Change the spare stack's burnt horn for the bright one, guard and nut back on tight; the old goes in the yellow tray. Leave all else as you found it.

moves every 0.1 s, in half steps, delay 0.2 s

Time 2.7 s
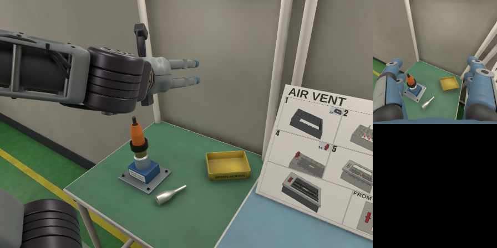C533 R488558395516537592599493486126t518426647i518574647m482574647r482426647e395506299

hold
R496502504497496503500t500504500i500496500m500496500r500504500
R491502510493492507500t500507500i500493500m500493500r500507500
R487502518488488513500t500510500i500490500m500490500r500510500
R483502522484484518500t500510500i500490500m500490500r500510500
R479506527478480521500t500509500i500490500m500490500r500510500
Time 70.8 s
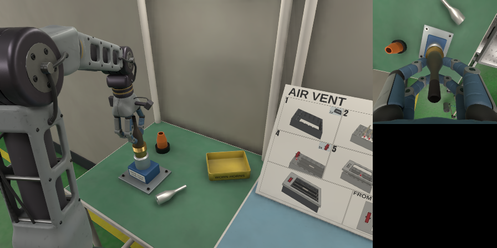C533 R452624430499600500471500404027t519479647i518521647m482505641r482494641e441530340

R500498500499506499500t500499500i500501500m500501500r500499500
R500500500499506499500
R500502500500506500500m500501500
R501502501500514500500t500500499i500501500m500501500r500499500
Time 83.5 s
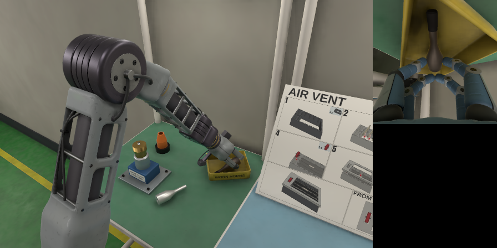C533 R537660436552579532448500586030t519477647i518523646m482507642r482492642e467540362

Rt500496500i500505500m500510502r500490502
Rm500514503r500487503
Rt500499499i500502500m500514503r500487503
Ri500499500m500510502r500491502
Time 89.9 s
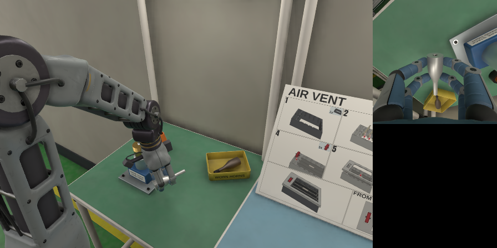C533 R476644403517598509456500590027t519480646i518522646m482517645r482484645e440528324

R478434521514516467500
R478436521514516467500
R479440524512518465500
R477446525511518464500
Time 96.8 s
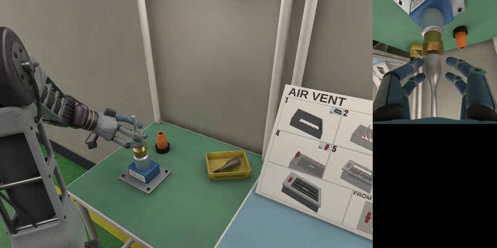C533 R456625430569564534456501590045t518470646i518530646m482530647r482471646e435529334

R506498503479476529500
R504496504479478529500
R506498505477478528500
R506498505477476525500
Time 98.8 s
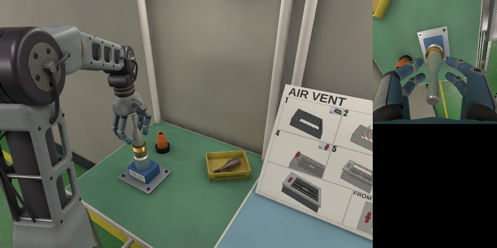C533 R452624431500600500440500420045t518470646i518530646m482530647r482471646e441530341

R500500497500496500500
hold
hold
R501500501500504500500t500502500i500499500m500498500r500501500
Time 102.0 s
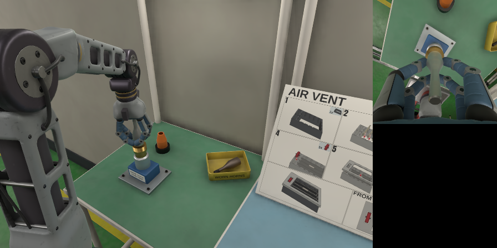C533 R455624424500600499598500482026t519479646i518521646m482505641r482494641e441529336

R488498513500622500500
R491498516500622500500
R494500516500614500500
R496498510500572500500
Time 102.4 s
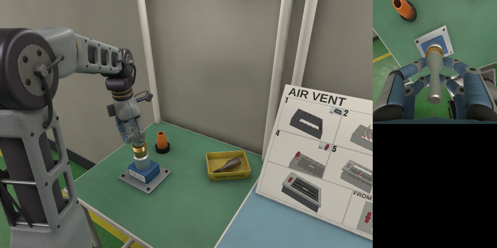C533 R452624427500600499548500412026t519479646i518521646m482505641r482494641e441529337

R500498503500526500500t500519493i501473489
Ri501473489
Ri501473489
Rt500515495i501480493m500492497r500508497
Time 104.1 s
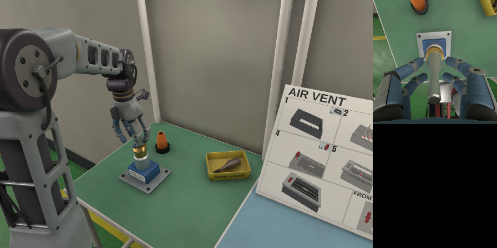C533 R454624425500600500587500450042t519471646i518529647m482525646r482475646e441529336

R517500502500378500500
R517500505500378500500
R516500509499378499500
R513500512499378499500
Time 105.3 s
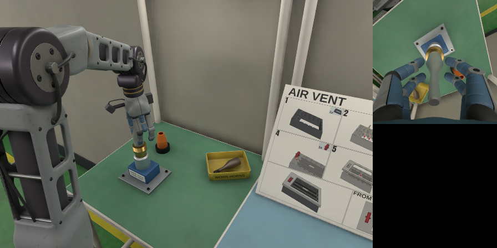C533 R460624431500600500443500582040t519472646i518528646m482528646r482472646e443530342

R483502507500378500500
R482500502500378500500
R481500497500378500500
R481500494499378499500
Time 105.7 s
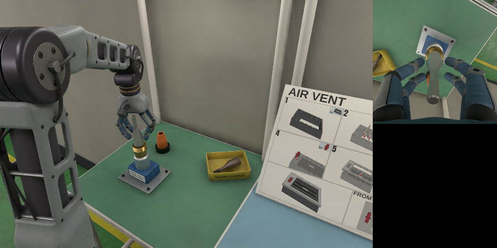C533 R456624433500600500400500496040t519472646i518528646m482528646r482472646e442530343

R484500491499378499500
R487500488499378501500
R491500486499386501500
R495500490500428500500
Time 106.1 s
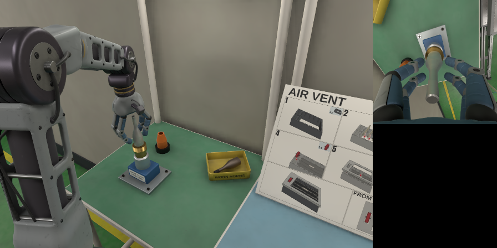C533 R452624432500600500433500426040t519472646i518528646m482528646r482472646e441530342

R498500496500472500500
hold
hold
R500500500500504500500t500501500i500498500m500499500r500501500
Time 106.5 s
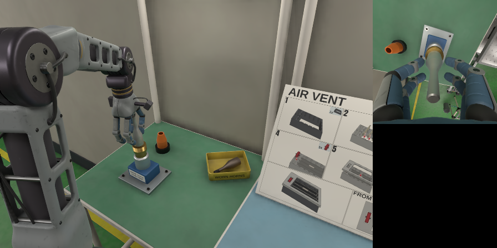C533 R452624430500600500471500404040t519472646i518528646m482528646r482472646e441530340

R501500501500506500500t500505500i500495500m500495500r500505500
R501500501500506500500t500508500i500492500m500492500r500508500
R500500500500506500500t500510500i500490500m500490500r500511500
R500500500500508500500t500508500i500492500m500492500r500508500
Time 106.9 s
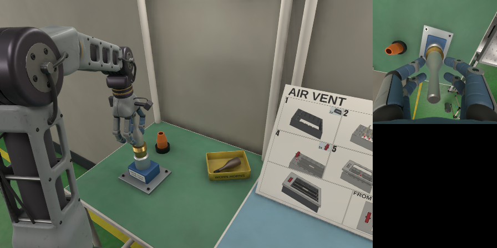C533 R452624430500600500468500405035t519475646i518526646m482526646r482474646e441530340

R501500501500514500500t500506497i500492497m500493497r500507497
R505500507500554500500t500513494i500482492m500486493r500514493
R508502512500596500500t500518492i500475488m500481490r500519490
R512500514500618500500m500485493r500515493
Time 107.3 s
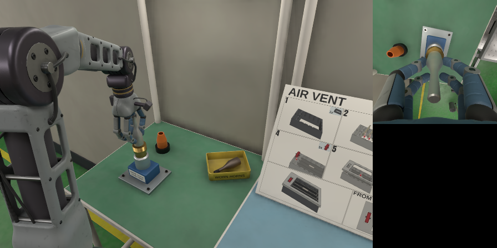C533 R452624431500600500458500409028t519478647i518522647m482516645r482485645e441530341

R515498511501622499500t500520492i500474489m500489496r500511496
R517498505501622499500m500491497
R517498502500622500500
R518498498501622501500
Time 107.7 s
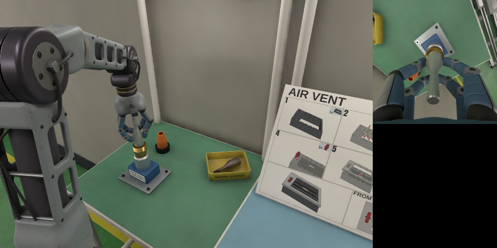C533 R455625433500600500404500472026t519479646i518521646m482506640r482494641e442530343

R517500493500622500500
R515500489500622500500
R512498487500622500500
R509498484500622500500
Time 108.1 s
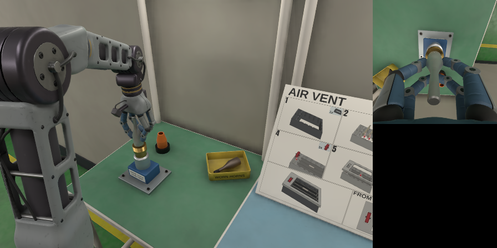C533 R459625432500600500425500566026t518479646i518521646m482506641r482495641e443530343

R506500481500622500500
R500500482500622500500
R498500482500622500500
R492500482500622500500
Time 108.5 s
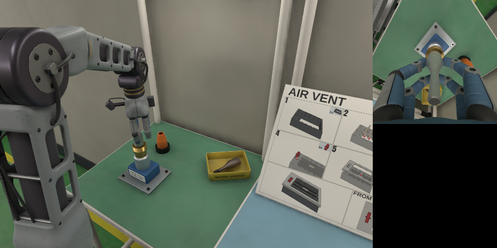C533 R460625429500600500494500600026t518479646i518521646m482506641r482495641e443530341

R491500483501622499500
R486500485501622499500
R482500490501622501500
R481500494501622501500
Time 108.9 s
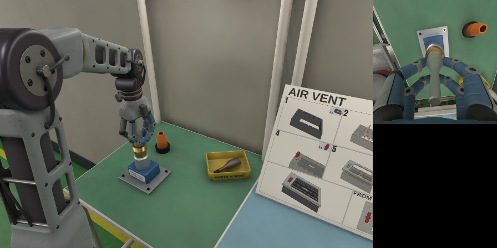C533 R459625425500600500574500567026t519479646i518521646m482506641r482495641e442529338

R481500497500622500500
R482500502500622500500
R483500507500622500500
R485500508501622501500
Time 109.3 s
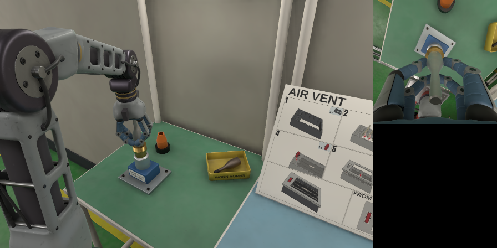C533 R455625424500600500599500483026t519480646i518521646m482506641r482495641e441529336

R486500512503622500500
R489500515500624500500
R494498516500616500500
R496498510500572500500
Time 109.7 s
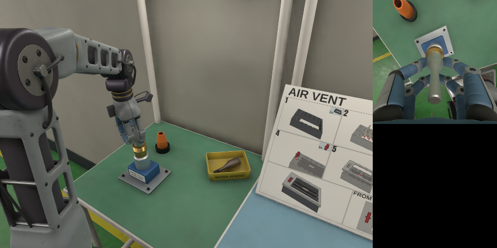C533 R452625427500600500538500407026t519479646i518521646m482506641r482495641e441529338

R499500501500526500500
hold
hold
R500500500500500500500
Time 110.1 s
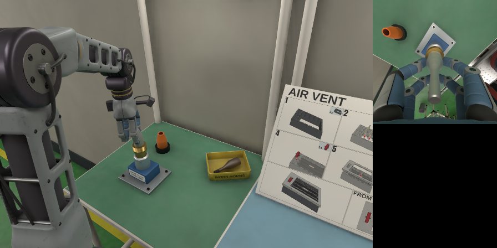C533 R451625429500600500507500400026t519479646i518521646m482506641r482495641e441529339

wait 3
R499500499500498500500t500516494i500476491m500492496r500508496
R500498497500494500500t500507498i500490497m500497499r500503499
R500498497500494500500t500499500i500500501m500501500r500499500
R500500497500494500500i500501500r500499500
R499500499500494500500m500501500r500499500
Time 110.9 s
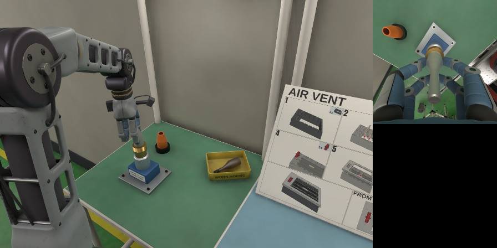C533 R452625428500600500509500400027t519478646i518521646m482507641r482494642e441529339

R501500499500486500500t500500499i500501500
R504500493500446500500t500499500i500502500m500502500r500498500
R505500486500404500500t500494500i500506500m500509502r500491502
R509500484500382500500t500492500i500507499m500515503r500484503
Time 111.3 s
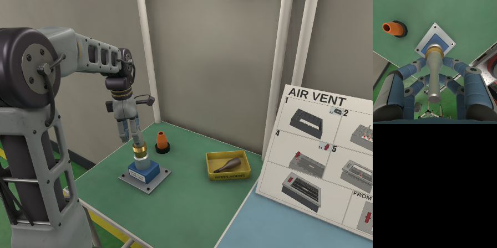C533 R452625428500600500519500402031t519477646i518523647m482508642r482493642e441529339

R512500487500378500500t500495500i500504500m500516504r500484504
R514500491499378499500t500499500i500501500m500512503r500488503
R517500493499378499500t500502500m500507502r500493502
R518500498500378500500m500504501r500496501
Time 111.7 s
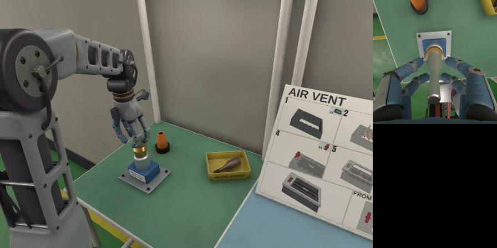C533 R454625425500600500587500450044t519470646i518529646m482522645r482478645e441529336

R520500502499378501500
R517500508499378499500r500498500
R516500509499378499500
R513500512500378500500
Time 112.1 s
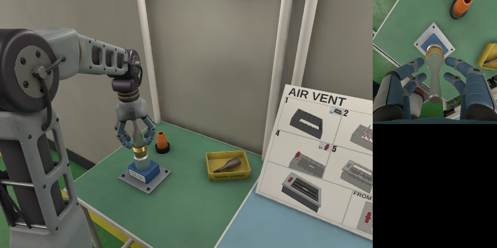C533 R458625425500600500588500547041t519472646i518528647m482527646r482473647e442529336

R511500515499378501500
R505500518500378500500
R502500518500378500500
R498500517499378499500
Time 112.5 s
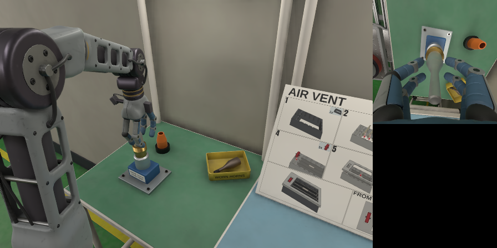C533 R460625428500600500529500596041t519472646i518528647m482528646r482472647e442529339

R495500517499378499500
R489500515500378500500
R488500513500378500500
R485500511500378500500
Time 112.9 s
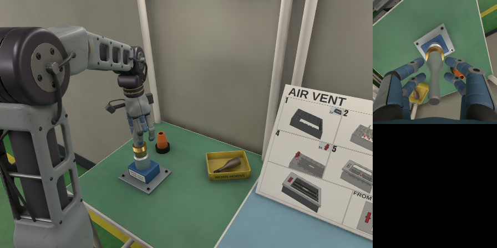C533 R460625431500600500443500582041t519472646i518528647m482528646r482472647e443530342

R483500507500378500500
R482500502499378499500
R480500498499378499500
R483500495499378501500
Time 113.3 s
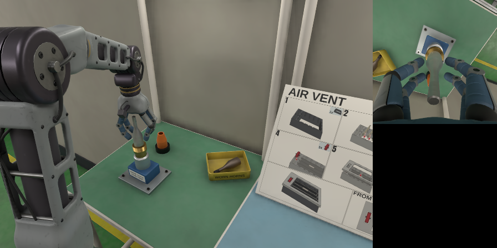C533 R456625433500600501400500507041t519472646i518528647m482528646r482472647e442530343

R485500489499378501500
R488500486500378500500
R489500485500386500500
R495500490500428500500
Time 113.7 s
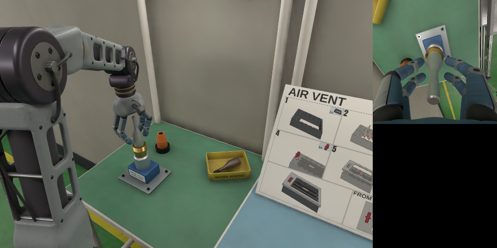C533 R453625432500600500433500426041t519472646i518528647m482528646r482472647e442530342

R497500497500472500500
hold
R500500500
R501500499500502500500t500501500i500498500m500499500r500502500
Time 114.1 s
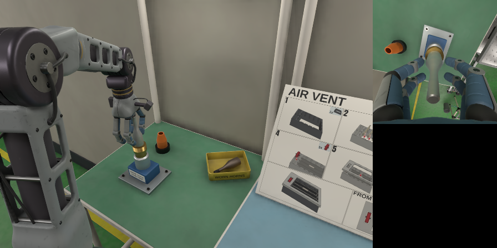C533 R451625430500600500471500404041t519472646i518528647m482528646r482472647e441530340

R501500501500504500500t500505500i500495500m500495500r500505500
R501500501500506500500t500508500i500492500m500492500r500508500
R500500500500506500500t500510500i500489500m500489500r500511500
R500500500500506500500t500511500i500489500m500490500r500511500
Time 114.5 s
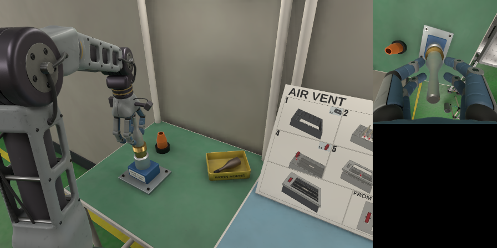C533 R452625430500600500468500405033t519476646i518524647m482524646r482476647e441530340

R499500501500506500500t500504498i500494498m500495498r500505498
R500500503500514500500t500511495i500484493m500489494r500511494
R505502507500554500500t500517492i500475488m500482490r500518490
R509500511500596500500
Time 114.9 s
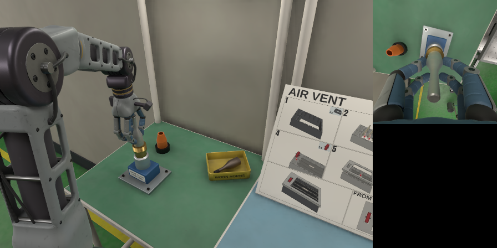C533 R452625430500600500462500407028t519478647i518521647m482514644r482486644e441530341

R513498512500618500500t500520492i500473488m500487495r500513495
R515498511500622500500m500490496r500510496
R516498506500622500500
R517498502501622499500
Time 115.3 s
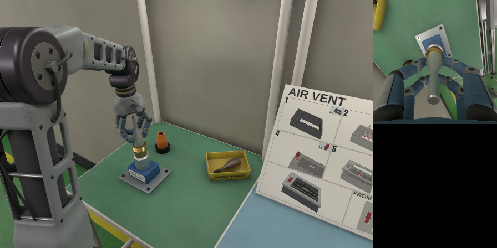C533 R454625433500600500413500451026t519478646i518521646m482506641r482494641e442530343

R518498498501622499500
R517498493500622500500
R515500489501622501500
R513500485500622500500
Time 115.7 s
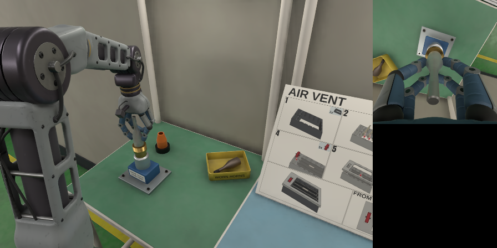C533 R458625433500600500407500538026t519479646i518521646m482506641r482494641e442530344

R509500484500622500500
R506500481500622500500
R502500480500622500500
R498500482500622500500
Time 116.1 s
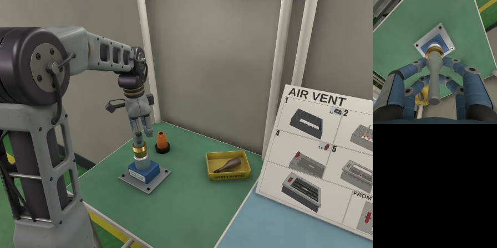C533 R460625430500600500472500596026t519479646i518521646m482506641r482494641e443530342

R492500482500622500500
R488500484501622501500
R485500487501622501500
R485500489500622500500
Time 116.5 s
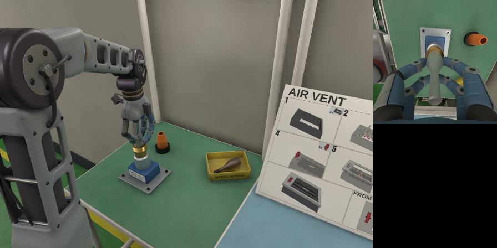C533 R459625426500600500567500575026t519479646i518521646m482506641r482494641e442529338

R481500494500622500500
R481500497500622500500
R482500502500622500500
R482500505500622500500
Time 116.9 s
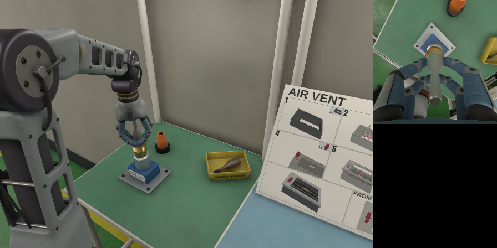C533 R456625424500600500600500494026t519479646i518521646m482506641r482494641e441529336

R483500509501622499500
R486500512501622499500
R491498516501622501500
R494498516501614501500
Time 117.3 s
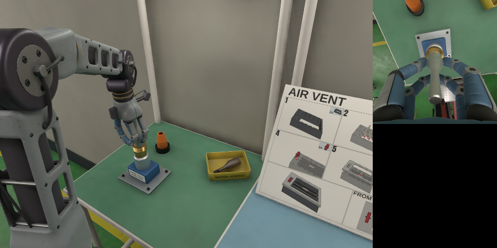C533 R452625426500600500558500418026t519479646i518521646m482506641r482494641e441529337

R496498510500574500500
hold
hold
hold
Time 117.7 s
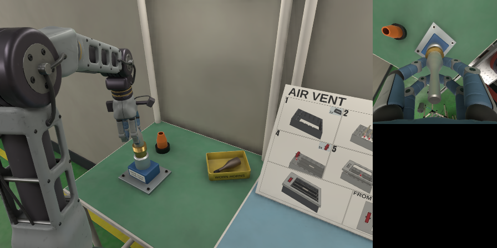C533 R451625429500600500507500400026t519479646i518521646m482506641r482494641e441529339

R500498497500498500500t500510497i500485495m500495498r500505498
R500498497500494500500t500499500i500499500m500499500r500501500
R500500497500492500500i500501500m500501500r500499500
R500500500500494500500
R500500500500494500500t500500499i500501500m500501500r500499500
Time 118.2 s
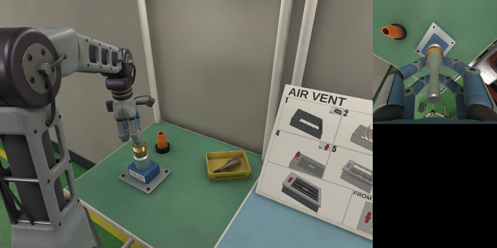C533 R451625428500600500509500400029t519477647i518522647m482506642r482494642e441529339

R500500497500486500500i500501500m500501500r500499500
R502500491500446500500t500495500i500504500m500505501r500495501
R506500487500404500500t499492501i500506500m500515503r500485503
R511500485500382500500t499494501m500516504r500484504
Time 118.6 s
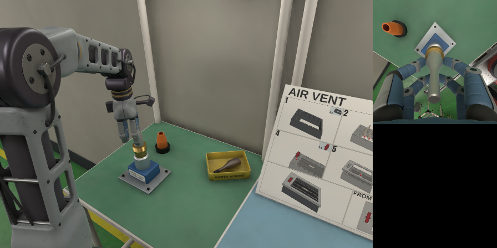C533 R452625428500600500528500404033t519476646i518524647m482509642r482491642e441529338

R512500487500378500500t500498500i500502499m500514503r500486503
R515500489500378500500t500501500m500509502r500491502
R517500493499378499500t500502500i500499500
R518500498499378499500m500503501
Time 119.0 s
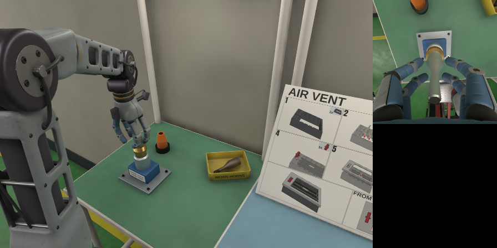C533 R454625425500600500592500460042t519470647i518528646m482525646r482475646e441529336

R517500502500378500500
R517500505500378500500r500499500
R516500509500378500500
R513500512499378499500
